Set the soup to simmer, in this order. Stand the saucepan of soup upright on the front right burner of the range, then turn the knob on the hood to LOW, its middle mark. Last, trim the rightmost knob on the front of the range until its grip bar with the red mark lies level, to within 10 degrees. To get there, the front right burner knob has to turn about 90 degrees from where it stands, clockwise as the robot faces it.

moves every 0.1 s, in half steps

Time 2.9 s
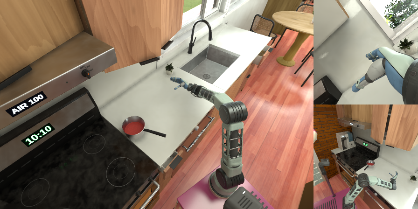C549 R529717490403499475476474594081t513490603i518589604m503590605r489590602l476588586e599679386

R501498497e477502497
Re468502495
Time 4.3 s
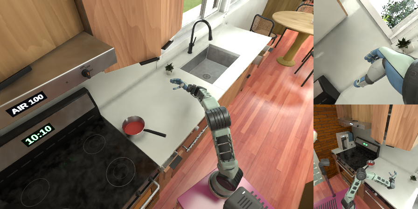C549 R527717486402503480480478596065t513499605i518577606m503578605r490578602l476579590e577681378

R474498450488518482500t500503500r500497500l500498501
R472498442486522478500t501519500i500492500m500497500
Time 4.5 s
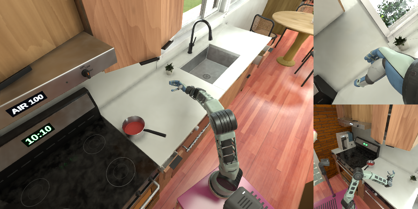C549 R524717481401510487486485598063t513502605i518577606m503577605r490577602l476579590e581677370

R469498437485524477500t500502500i500501500m500499500
R468500438485524477500t501517499i500491500m500493500
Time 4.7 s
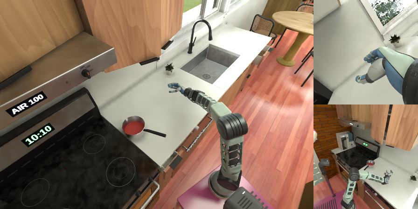C549 R520717474402517495494491599054t513509605i518574606m503576605r490576602l476578591e588672360

R468500438485524477500t499493500i500502500m500499500
R467498436485524477500m500501500
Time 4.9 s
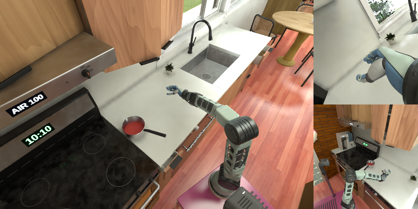C549 R517718468403525503502497600050t513510605i518572606m503573605r490576602l476578591e595669353

R469500437483524477500
R469500437482524476500t500496499
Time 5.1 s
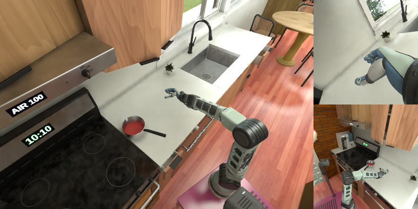C549 R513719462406534510512504599058t512504605i518575606m503575605r490576602l476578591e603668348

R469500437484522475500
R468498438485522477500
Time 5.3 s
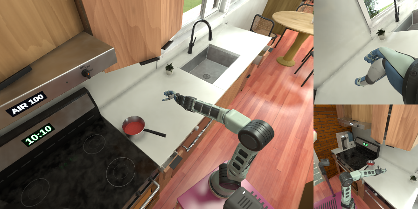C549 R510719455411542515520508598059t512504604i518575606m503576605r490576602l476578591e609667345

R467500436484522475500
R466502434482522476500
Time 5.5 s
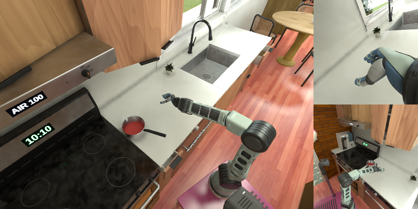C549 R507719451415549518527511596059t512503604i518575606m503576605r490576602l476578591e611667344

R465502433482522476500
R466500434483522473500
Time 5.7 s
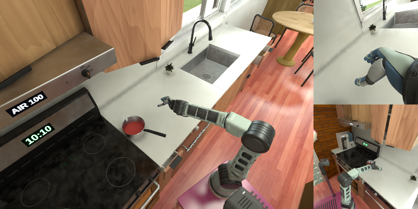C549 R503720442423560522538516591059t512503604i518575606m503576605r490576602l476578591e610667343

R467502433484520472500
R467502433484518472500
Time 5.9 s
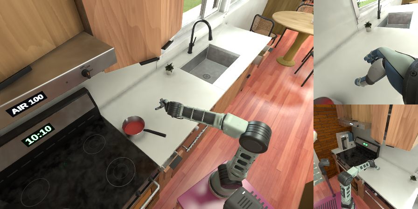C549 R499720435431569524546516587059t512503604i518575606m503576605r490576602l476578591e607667343

R467502433486516471500
R467502432485514469500
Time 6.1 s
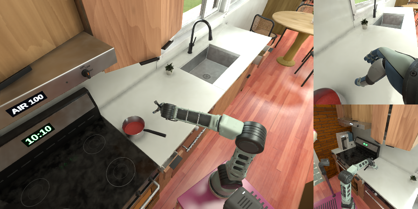C549 R496721427441577523553516583059t512503604i518575606m503576605r490576602l476578591e603668342

R468502431487512468500e438508487
R469504432490510466500
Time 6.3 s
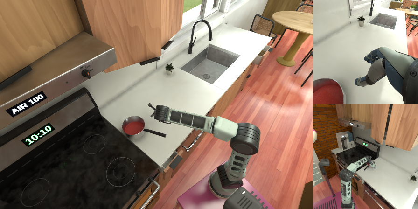C549 R493722420452585522559513580059t512503604i518575606m503576605r490576602l476578591e596668341

R468504431494508464500
R475504438497506465500
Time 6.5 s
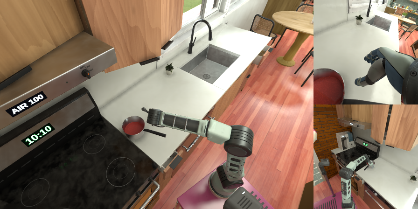C549 R490723413464591521562506578059t512503604i518575606m503576605r490576602l476578591e589670339

R477504437501502465500
R480506440505498463500
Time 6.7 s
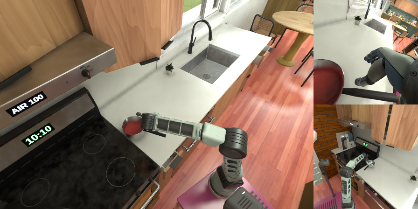C549 R487723406477595522563497578059t512503604i518575606m503576605r490576602l476578591e583671337

R485506444508494466500
R488506450512490468500
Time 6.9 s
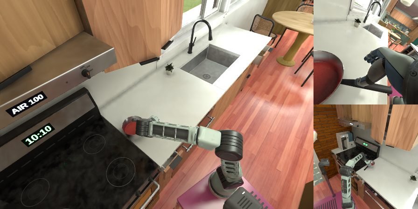C549 R486724402486596524561490579059t512503604i518575606m503576605r490576602l476578591e578673335

R493506454516488471500
R495506459519488473500
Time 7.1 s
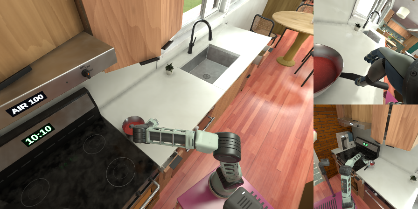C549 R485725396498595530554476581059t512503604i518575606m503576605r490576602l476578591e575673333

R500504463522486474500
R501506465524484477500
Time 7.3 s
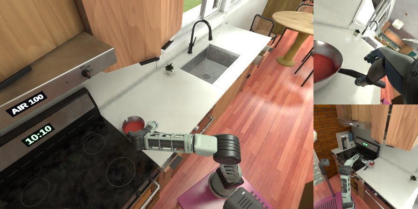C549 R485726392505592539546464581059t512503604i518575606m503576605r490576602l476578591e574674331

R503506469525482484500
R507506471528482484500
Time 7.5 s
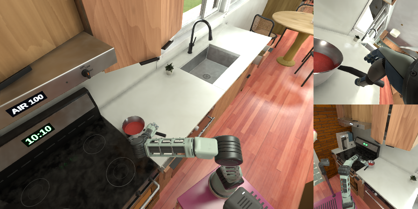C549 R486726389507587548538453580059t512503604i518575606m503576605r490576602l476578591e575674330

R508506473530482488500
R509506475530482492500
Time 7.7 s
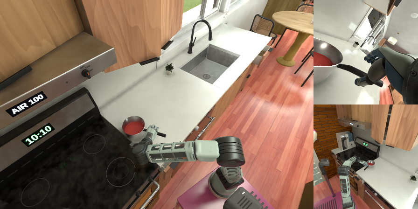C549 R486727387507581558531443576059t512503604i518575606m503576605r490576602l476578591e576673328

R510506476529482495500
R511508478529482495500
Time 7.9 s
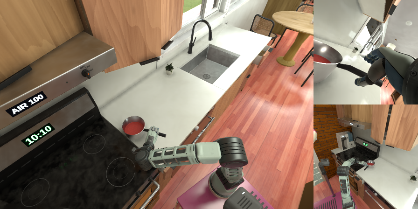C549 R487728385505576565526436572059t512503604i518575606m503576605r490576602l476578591e578673327

R512508480530482497500
R513506482528484501500
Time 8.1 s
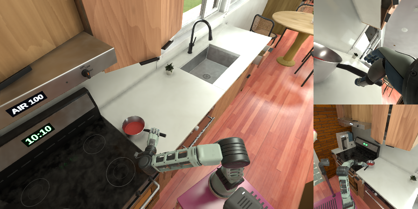C549 R488729383501566575519426565059t512503604i518575606m503576605r490576602l476578591e579673326

R510504485523488501500
R509502491517492502500
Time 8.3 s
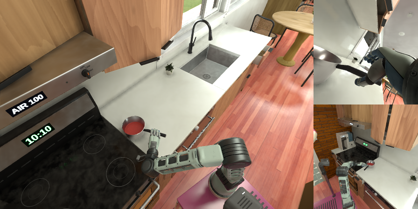C549 R489729382497560580517421559059t512503604i518575606m503576605r490576602l476578591e580672326

R506502494510494501500
hold
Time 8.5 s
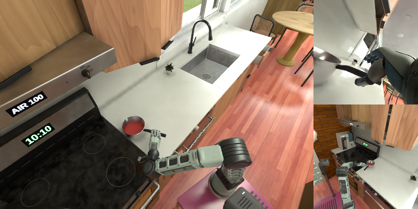C549 R489729382496557582516420557059t512503604i518575606m503576605r490576602l476578591e581672326

hold
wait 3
R503496498
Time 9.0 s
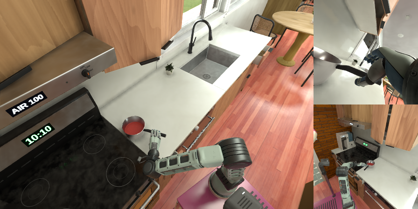C549 R489729382495557582516420557059t512503604i518575606m503576605r490576602l476578591e581672326

hold
R502496499
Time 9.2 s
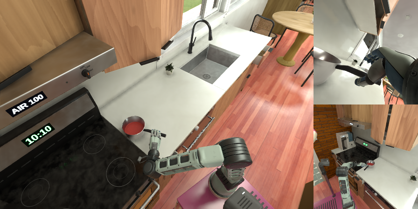C549 R489729381495557582516420557059t512503604i518575606m503576605r490576602l476578591e581672326

hold
hold
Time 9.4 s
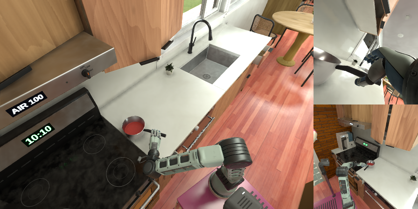C549 R489729381495557582516420557059t512503604i518575606m503576605r490576602l476578591e581672326

R506508515t500504500i500499499m500497500r500497500l501495501
R509518532t500506500i500497499m500495500r500495500l501492501e495502498
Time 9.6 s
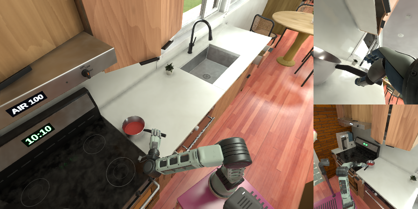C549 R490730383495557582516420557058t512504604i518574606m503575605r490576602l477577591e581672326

R509528550t500506500i500496500m500495500r500495500l500493501e488504500
R507534558t500505500i500494500m500495500r500495500l500495500e483506503
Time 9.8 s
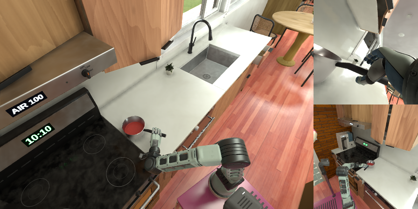C549 R491734390495557582516420557050t512509604i518571605m503571605r490571602l477570592e580673326

R505532559t500505500i500494500m500495500r500495500l500495500
R503528546t500505500i500495500m500495500r500495500l500495500
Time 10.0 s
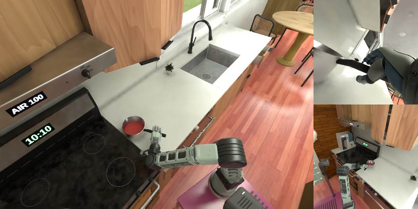C549 R491737396495557582516420557043t512512604i518567605m503568605r490568602l477567592e577673326

R502520533t500504500i500495500m500495500r500495500l500495500
R502512520t500504500i500495500m500495500r500495500l500495500
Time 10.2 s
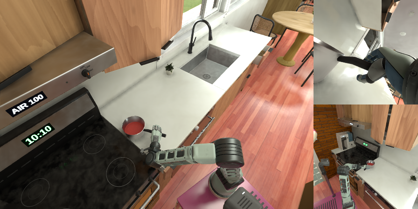C549 R491739399495557582516420557038t512514604i518564605m503565605r490565602l477564592e575674327

R501508513t500504500i500495500m500495500r500495500l500495500
R500508512t500504500i500495500m500495500r500495500l500495500
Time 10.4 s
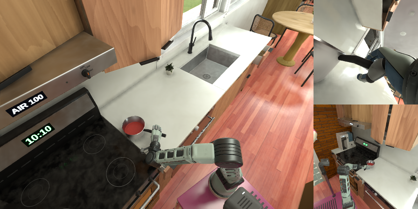C549 R491741401495557582516420557032t513516604i518561605m503562605r490562602l477561592e574674327

Rt500504500i500495500m500495500r500495500l500495500
R501500502t500504500i500495500m500495500r500495500l500495500
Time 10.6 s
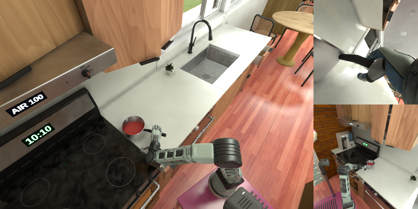C549 R491741401495557582516420557027t513519604i518558605m503558605r490559602l477557592e574674327

Rt500504500i500495500m500495500r500495500l500495500
Rt500504500i500495500m500495500r500495500l500495500
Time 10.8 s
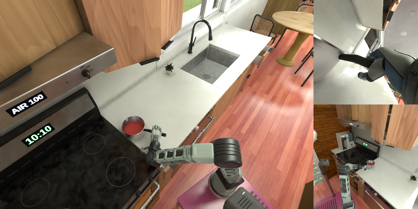C549 R491741401495558582516420558022t513521604i518555605m503555605r490556602l477554592e574674327

R502500499t500504500i500495500m500495500r500495500l500495500
Rt500504500i500495500m500495500r500495500l500495500
